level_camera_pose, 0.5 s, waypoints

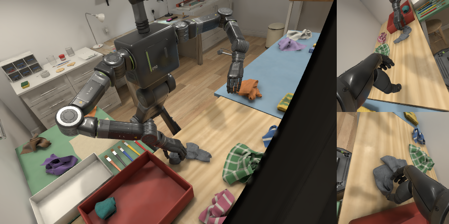R -106 773 587, -13 99 -3, 97 13 23, 42, tips 15 18 124, 21 76 125, 4 76 125, -13 76 122, -27 78 110. L 245 650 913, -3 100 -6, 42 7 91, 62, tips 15 -8 124, 21 -85 125, 4 -85 125, -13 -86 122, -28 -88 110. Base. Camera 1619, -11 64 76, 99 17 0
R473693397487599497597513523042t500500500i500500500m500500500r500500500l500500500 L561662478497600494542507591062t500500500i500500500m500500500r500500500l500500500 B500500500

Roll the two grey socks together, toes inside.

R481680397493600499599507508048t500497500i500503500m500502500r500503500l500502500
